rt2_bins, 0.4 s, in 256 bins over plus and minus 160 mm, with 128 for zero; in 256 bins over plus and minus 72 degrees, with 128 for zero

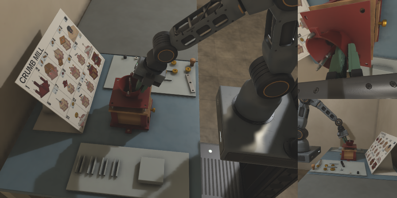R 486 44 167, 38 0 -92, -92 -1 -38, 8. Base. Camera 399 614 782, 7 -64 -77, -99 -12 2

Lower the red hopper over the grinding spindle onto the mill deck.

0 129 129 120 128 128 126 254 128 128 128
